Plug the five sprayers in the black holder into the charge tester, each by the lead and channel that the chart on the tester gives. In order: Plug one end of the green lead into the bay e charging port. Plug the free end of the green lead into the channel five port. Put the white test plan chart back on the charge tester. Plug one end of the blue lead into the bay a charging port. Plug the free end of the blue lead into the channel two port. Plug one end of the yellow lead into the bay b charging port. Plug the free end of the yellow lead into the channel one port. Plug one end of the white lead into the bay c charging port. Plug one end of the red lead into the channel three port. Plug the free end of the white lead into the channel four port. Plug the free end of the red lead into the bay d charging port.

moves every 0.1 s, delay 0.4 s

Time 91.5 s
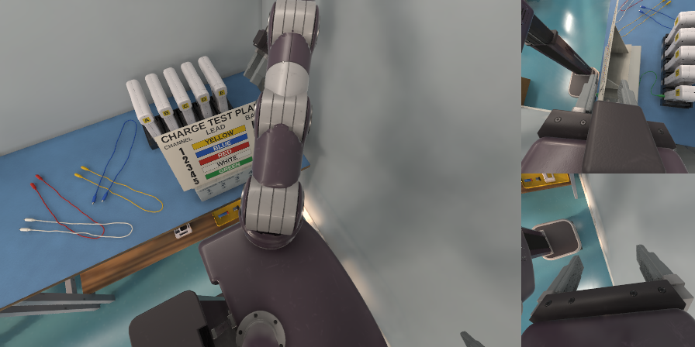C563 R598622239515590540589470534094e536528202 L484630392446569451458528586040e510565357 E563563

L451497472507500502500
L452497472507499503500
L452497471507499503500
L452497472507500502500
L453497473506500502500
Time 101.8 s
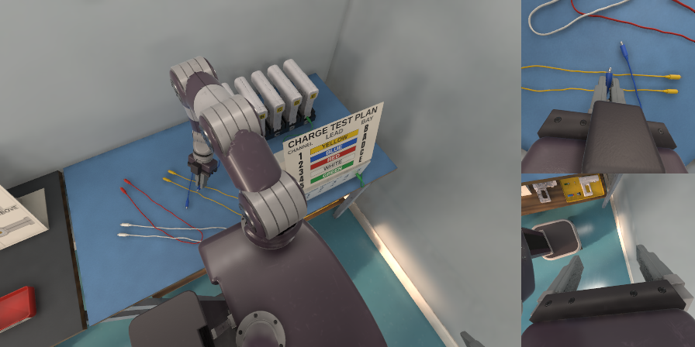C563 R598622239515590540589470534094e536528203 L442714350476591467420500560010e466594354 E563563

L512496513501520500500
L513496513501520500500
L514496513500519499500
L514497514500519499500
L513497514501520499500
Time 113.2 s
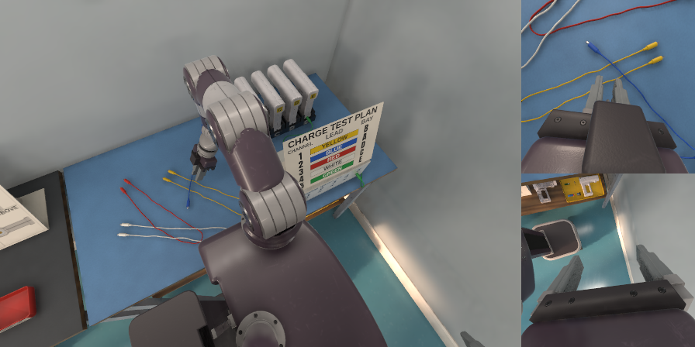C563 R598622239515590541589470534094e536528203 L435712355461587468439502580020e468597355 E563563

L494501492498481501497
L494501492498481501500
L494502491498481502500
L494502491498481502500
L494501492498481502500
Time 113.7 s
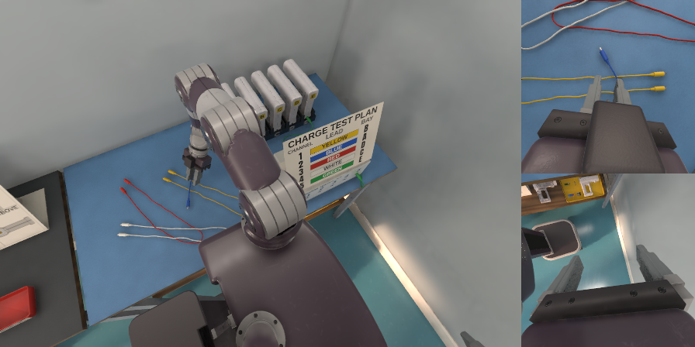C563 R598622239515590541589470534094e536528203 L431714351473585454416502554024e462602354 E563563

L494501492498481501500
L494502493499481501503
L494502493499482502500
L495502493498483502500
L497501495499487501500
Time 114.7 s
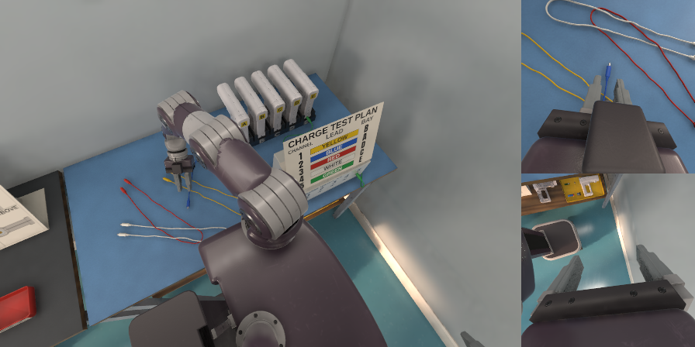C563 R598622239515590541589470534094e536528203 L425716343505581442400500491026e451614347 E563563

L502512491500502501500
L502518487500504500500
L502520486501505500500
L502519489501504500500
L502516492
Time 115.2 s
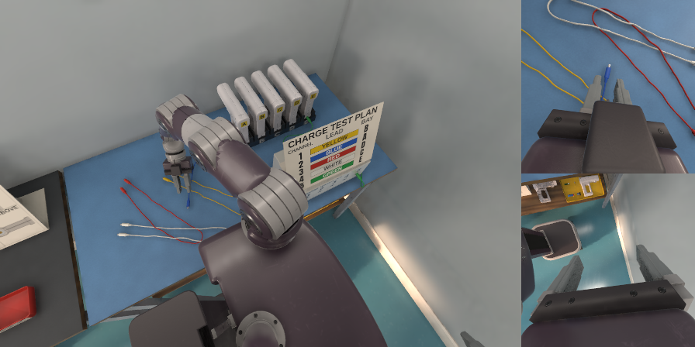C563 R598622239515590540589470534094e536528203 L424719341505581441400500490026e450616346 E563563

L501513495
L501510497
L501507499
L501504499
L500502500
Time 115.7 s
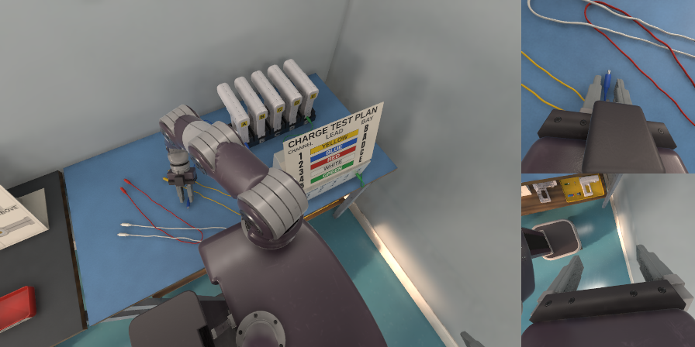C563 R598622239515590541589470534094e536528203 L425728336503581441400500496026e450623344 E563563

hold
hold
hold
L501500501
L501498501500499500494
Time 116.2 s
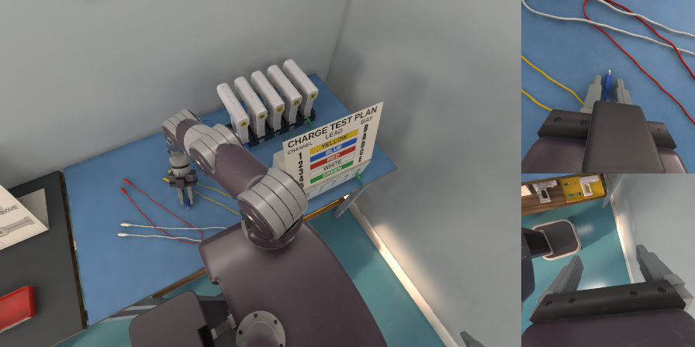C563 R597622239515590541589470534094e536528203 L424730336503581441400500495025e450626344 E563563

L500499502
hold
hold
hold
hold
L501499499500500500481
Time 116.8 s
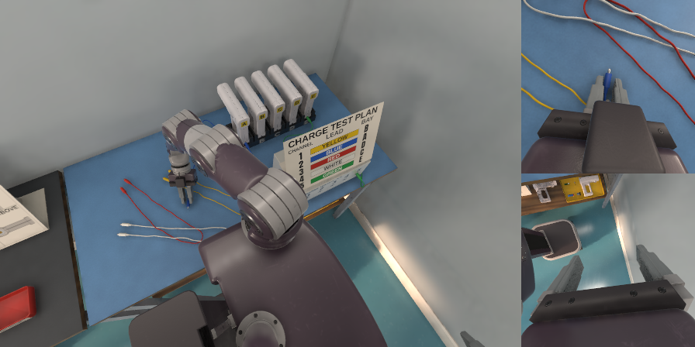C563 R598622239515590540589470534094e536528203 L425730336503581441400500495019e451626344 E563563

hold
hold
hold
hold
hold
L501489501
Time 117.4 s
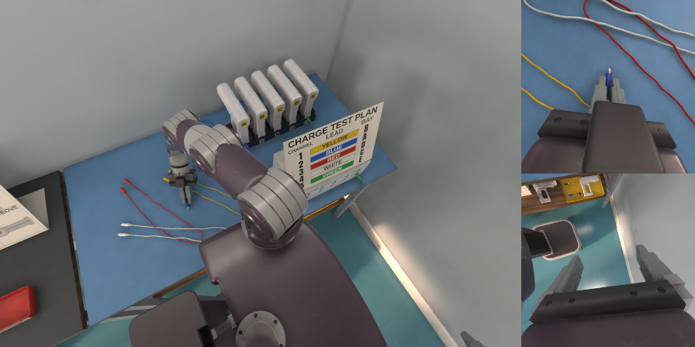C563 R598622239515590540589470534094e536528203 L425730336503581441400500495010e450626344 E563563

L501478503
L502467504501501500500
L505464502500504500500
L510470497500509500500
L516480492500515499500
L519487489501519498500
L520491488501519498500
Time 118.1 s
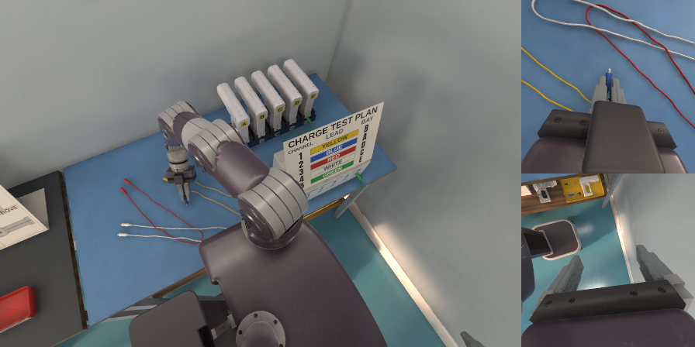C563 R598622239515590540589470534094e536528203 L425719338501581442400500498010e450613346 E563563

L520493488501519499500
L519494488501519499500
L518494489501520499500
L518494489501519499500
L518494489501519499500
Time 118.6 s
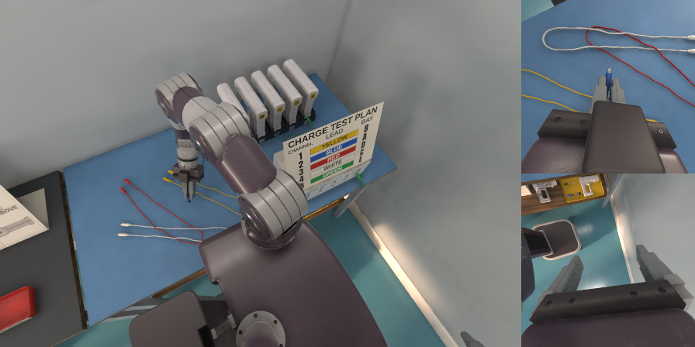C563 R598622239515590540589470534094e536528203 L433713333486582445403501526010e457599349 E563563

L518495489501519499500
L518495489501519499500
L519495490501519499500
L519494490502519499500
L519494490502520499500
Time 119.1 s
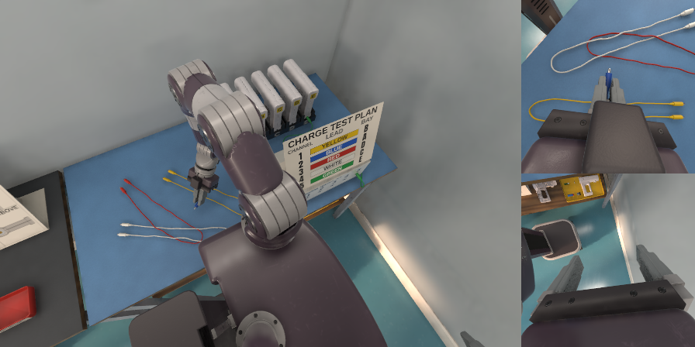C563 R598622239515590540589470534094e536528203 L443710328469584455419502558010e466592349 E563563

L519495490501520498500
L520495490501519498500
L520495490502518499500e522496487
L518495491502517499500e522497487
L515496493501514499500
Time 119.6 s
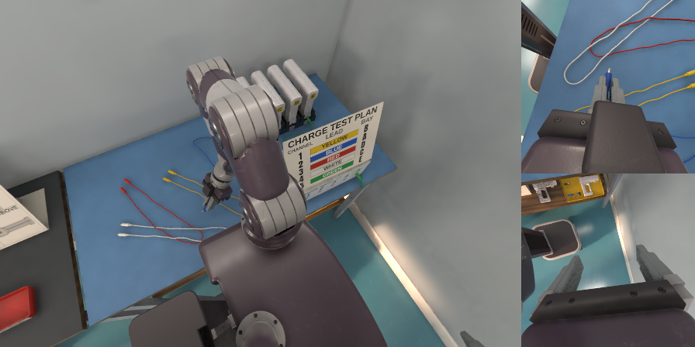C563 R598622239515590540589470534094e536528203 L454707323456585472447501585010e477589345 E563563

L510497494500509499500
L505498497500505499500
hold
hold
hold
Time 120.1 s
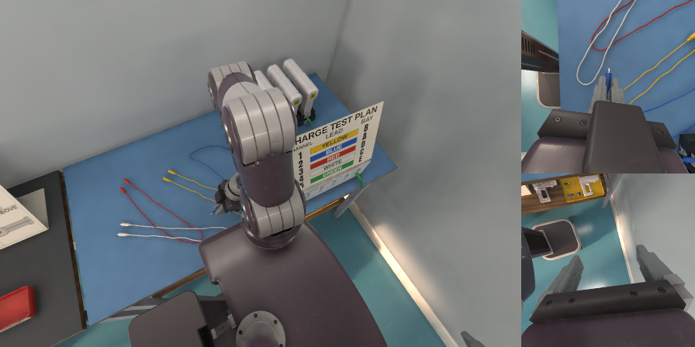C563 R597622239515590540589470534094e536528203 L462705319452586486471500596010e486587341 E563563

hold
hold
hold
L500500500500500501500
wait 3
B498496500
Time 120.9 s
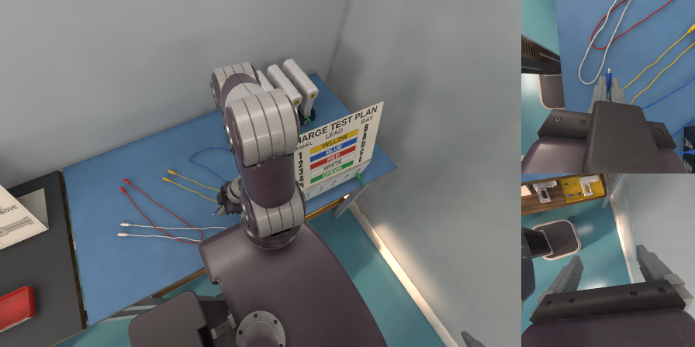C563 R598622239515590540589470534094e536528203 L462705319452587487474500596010e487587340 E563563

B493486500
B487471501
B482459502
B479452502
B478452501
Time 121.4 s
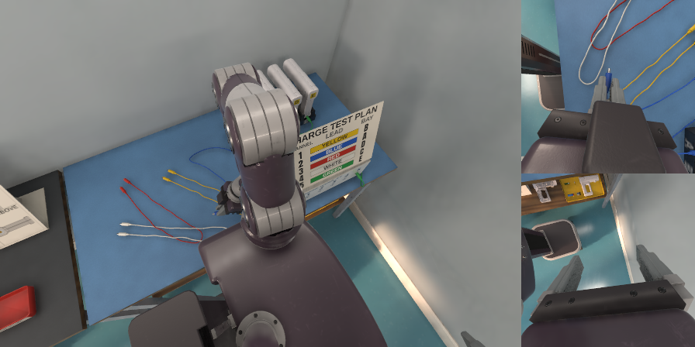C563 R598622238515590540589470534094e536528201 L462705318451586486474500596010e487587338 E563563

B481458501
B486470501
B493485501
hold
hold
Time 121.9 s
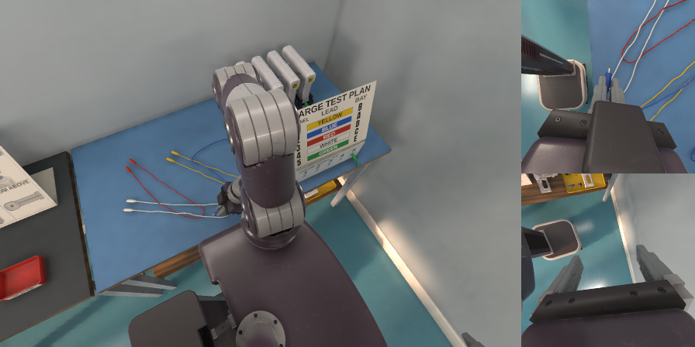C562 R597622240515590541589470534094e535528206 L462705320451586488474499597010e486588343 E563563

hold
hold
hold
hold
hold
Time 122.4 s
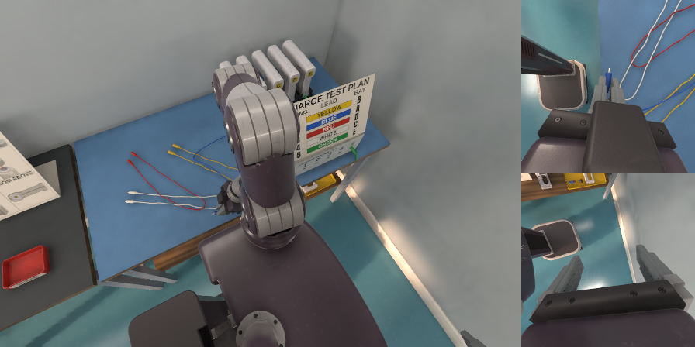C563 R598622239515590540589470534094e536528202 L462705318451586487474500596010e487588339 E563563

hold
hold
hold
L506499501500503500500
L513499505500507501500
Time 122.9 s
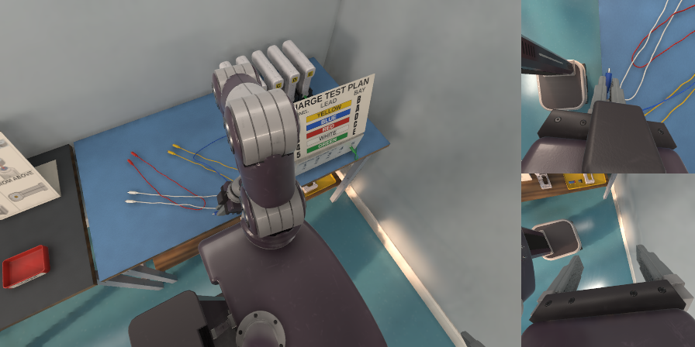C563 R598622239515590541589470534094e536528203 L462705319451586487474500596010e487588340 E563563

L520500509501512501500
L526501511501516501500
L529501513501518501500
L531501513501519501500
L531501513501519501500
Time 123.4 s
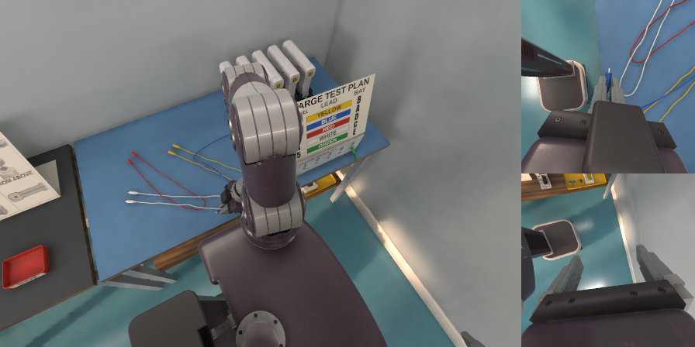C563 R598622239515590540589470534094e536528203 L467705321449586492483499599010e495588342 E563563

L530501514500519501500
L530501514500519501500
L530501514501519501500
L531501514501520501500
L531500514500519500500
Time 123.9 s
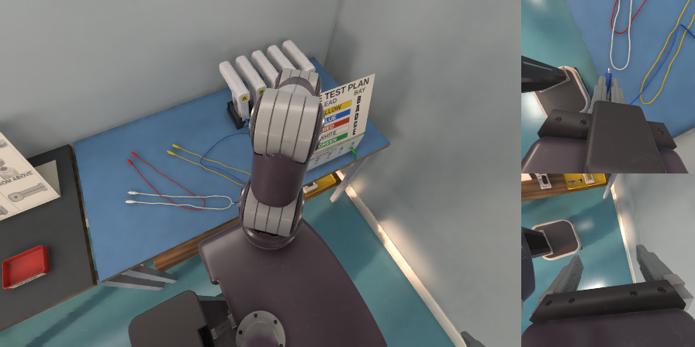C563 R597622239515590540589470534094e535528203 L483706328447584510517498599010e520591340 E563563

L531500514500519500500
L531501514501519501500
L532501514501520501500
L532501513500519501500
L532501513500519501500
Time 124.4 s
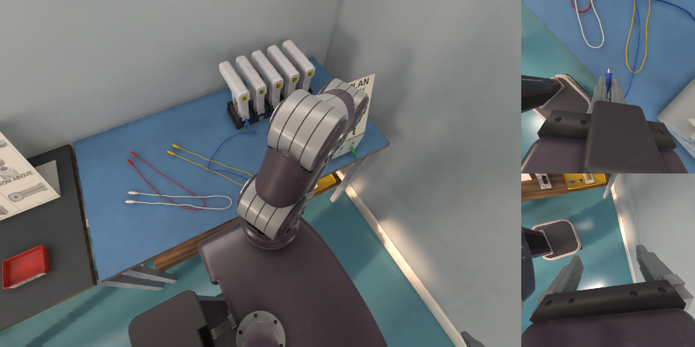C563 R597622239515590540589470534094e535528203 L499706335452583529549498587010e539592331 E563563

L532501513501519501500
L534501514501519501500
L536501514500518501500
L542501518500515501500
L547501522501510500500
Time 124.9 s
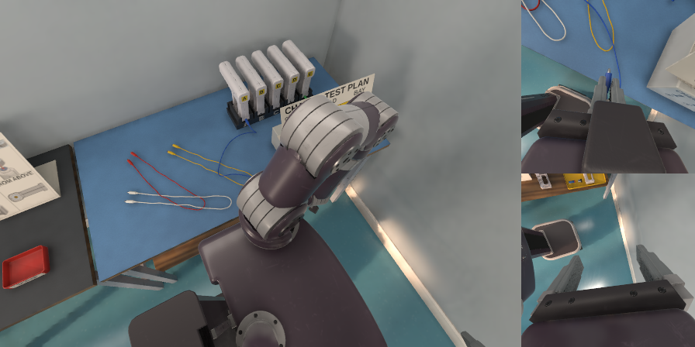C563 R597622239515590540589470534094e535528203 L516707342463581545576499565010e549593324 E563563

L548503523500505500500
L545506524
L537513522
L528519519
L520518515
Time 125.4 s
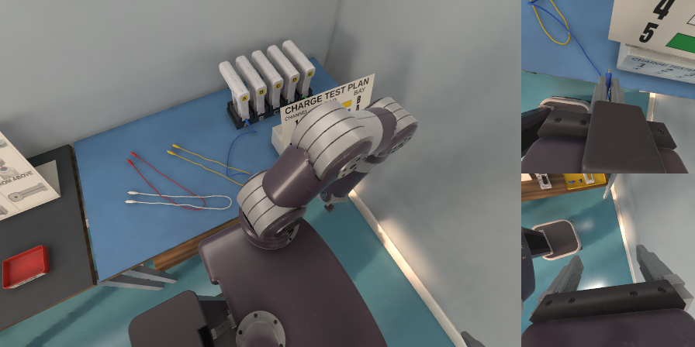C563 R597622239515590541589470534094e535528203 L539708353472580553589500546010e557593322 E563563

L513514511
L506507506
L501502501
hold
hold
